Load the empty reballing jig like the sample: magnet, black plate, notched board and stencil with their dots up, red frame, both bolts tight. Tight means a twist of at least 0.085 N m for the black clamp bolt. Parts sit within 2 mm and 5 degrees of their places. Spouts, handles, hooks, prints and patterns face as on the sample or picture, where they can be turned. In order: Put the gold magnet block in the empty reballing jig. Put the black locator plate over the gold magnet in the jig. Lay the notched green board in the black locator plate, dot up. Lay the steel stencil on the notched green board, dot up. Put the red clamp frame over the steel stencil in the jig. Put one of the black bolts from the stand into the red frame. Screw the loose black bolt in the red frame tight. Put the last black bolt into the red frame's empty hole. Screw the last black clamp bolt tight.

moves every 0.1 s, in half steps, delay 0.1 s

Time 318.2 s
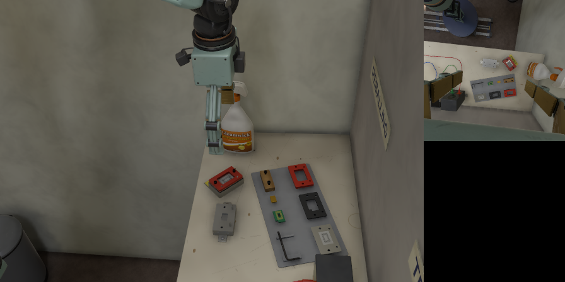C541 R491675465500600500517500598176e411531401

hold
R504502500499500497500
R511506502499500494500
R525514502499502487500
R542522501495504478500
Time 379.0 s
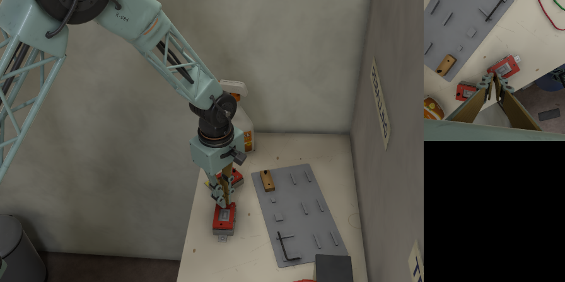C541 R486742466500600500412500453007e437559424

R499500497500584500500
R499500497500586500500
R498500496500584500500
R498500496500584500500
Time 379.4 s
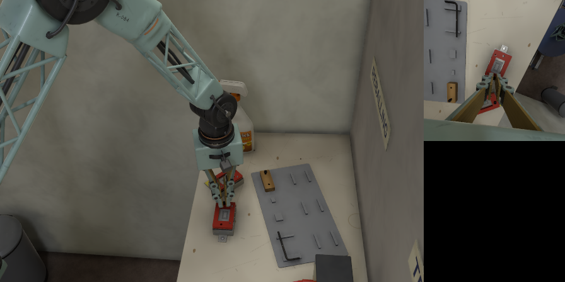C541 R487742466500600500401500512007e437559424

R498500496500584500500
R498500496500584500500
R498500496499584502500
R497500498499584502500
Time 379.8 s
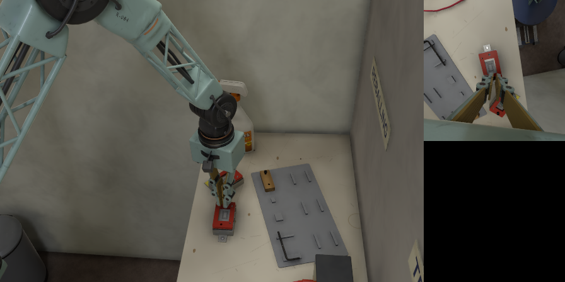C541 R487742466500600500425500567007e437559424

R497500498500584500500
R497500498500584500500
R497500498499584502500
R497500498499584502500
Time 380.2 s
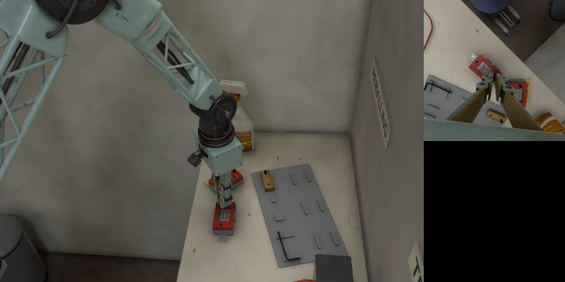C541 R487742466500600500477500597007e437559424

R497500498500584500500
R497500498502584501500
R496500500501584503500
R496500500499584502500
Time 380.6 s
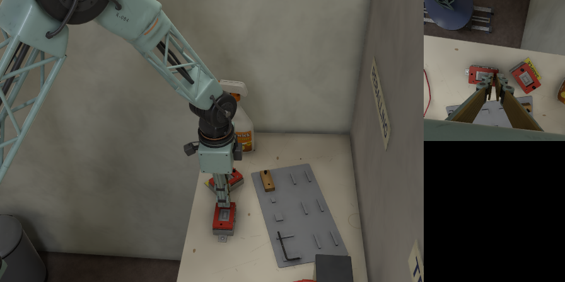C541 R487742465500600500529500596007e437559424

R496500500500584500500
R496500500502584501500
R497500501502584501500
R497500501501584503500
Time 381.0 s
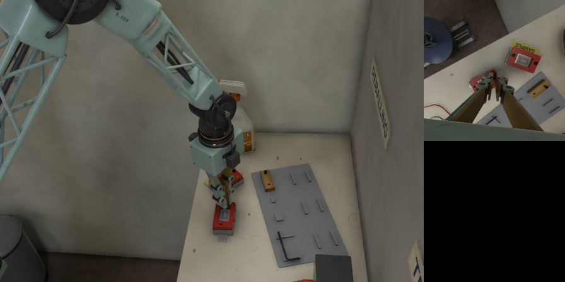C541 R487742465500600500579500562007e437559424

R497500501502584501500
R497500501502584501500
R497500501500584500500
R497500501502584501500
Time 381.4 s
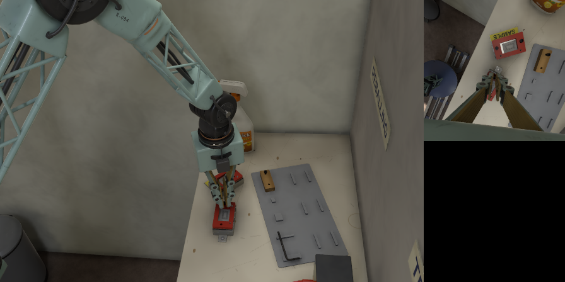C541 R487742465500600500600500499007e437559424

R497500501502584501500
R499500502500574500500
R499500502500558500510
R499500502500536500507
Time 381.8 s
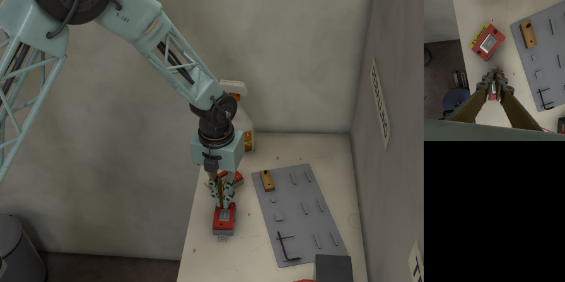C541 R486742465501600500586499449007e437559424

R499500502502518501500
hold
R501502498500502500500
R500500500
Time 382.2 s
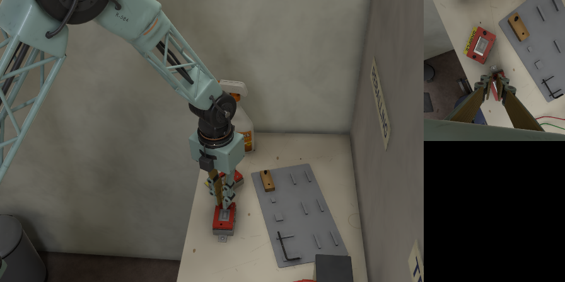C541 R486742465500600500581500442014e437559424

hold
hold
hold
R500500500500498500500
R500500500500484500500
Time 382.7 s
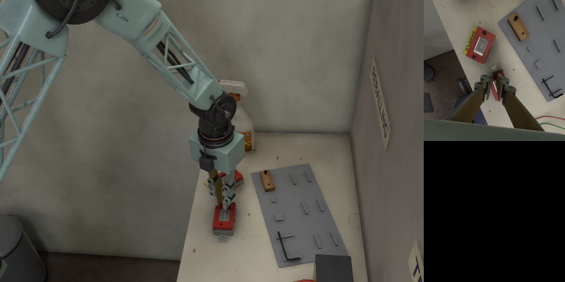C541 R486742465500600500582500442014e437559424

R500498500500466500500
R500498500500444500500
R500500500500426500500
R500502500500418500500
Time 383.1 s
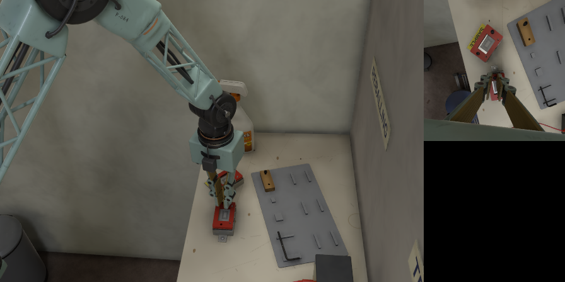C541 R486742465500600500595500469014e437559424

R500500500500418500500
R500498500500418500500
R500500500500418500500
R500500500500416500500
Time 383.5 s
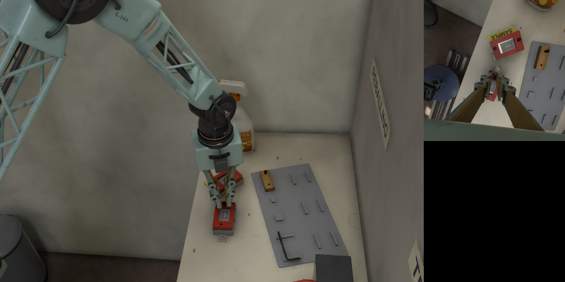C541 R486742465500600500596500529014e437559424

R500500500500416500500
R500500500500418500500
R500500500500418500500
R500500500500418500500
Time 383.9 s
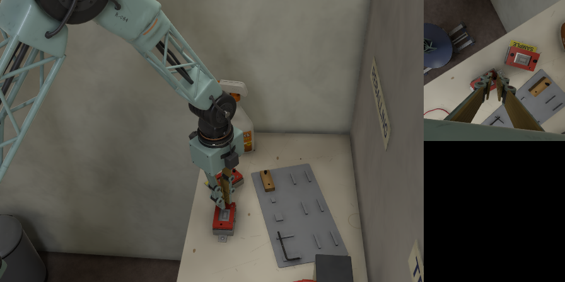C541 R486742465500600500562500578014e437559424

R500500500500418500500
R500500500500418500500
R500500500500418500500
R500500500500416500500
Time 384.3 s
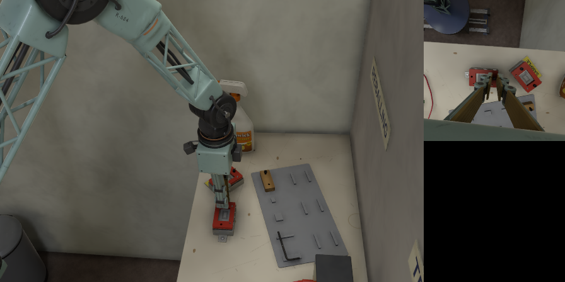C541 R486742465500600500499500600014e437559424

R502500501498418499500
R500500500498418499500
R500500500500418500500
R500500500500418500500
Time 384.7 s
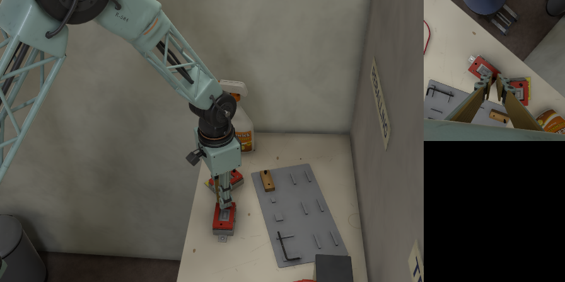C541 R486742466500600500448500586014e437559424

R500500500500418500500
R500500500500416500500
R501500498500416500500
R500500500500418500500
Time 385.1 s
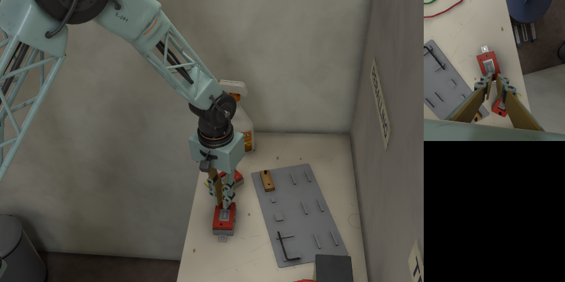C541 R486742465500600500408500540014e437559424

R500500500500418500500
R500500500500418500500
R500500500500418500500
R500500500500418500500
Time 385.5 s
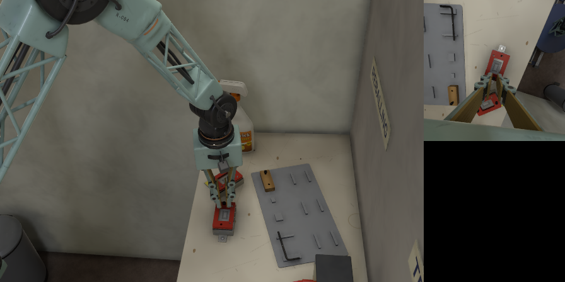C541 R486742465500600500402500481014e437559424

R500500500500418500500
R500500500500418500500
R500500500500418500500
R500500500500418500500
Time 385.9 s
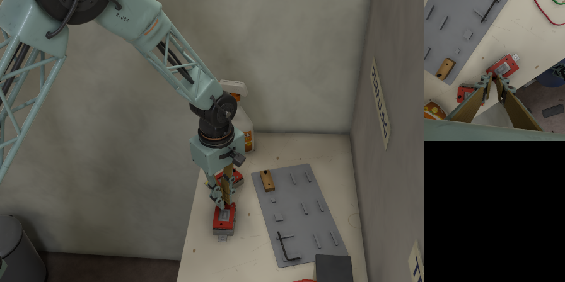C541 R486742465500600500435500424014e437559424

R500500500500418500500
R500500500500428500500
R500502500500444500486
R500502500500464500500
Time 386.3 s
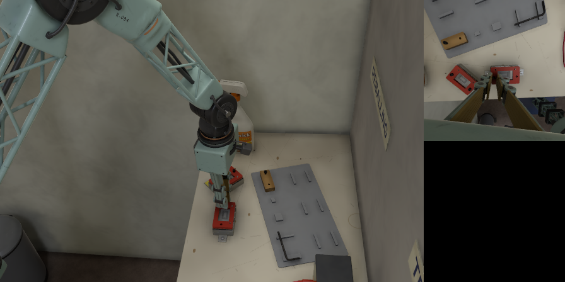C541 R486742465500600500478500402014e437559424

R500502500500482500500
hold
hold
hold
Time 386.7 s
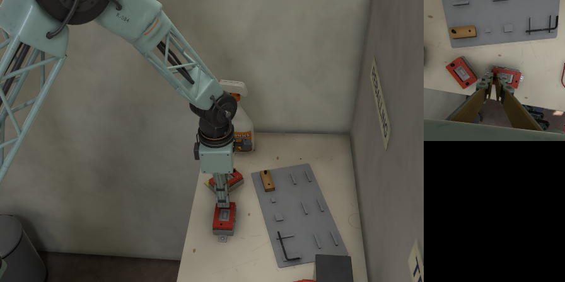C541 R486742466500600500490500400007e437559424

hold
R500500500500516500500
R500500500500536500500
R500500500500558500500
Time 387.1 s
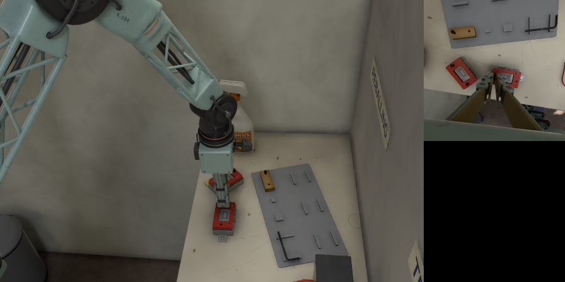C541 R486742466500600500482500402007e437559424

R500500500500574500500
R498500499500580500500
R498500499500582500500
R498500499500582500500
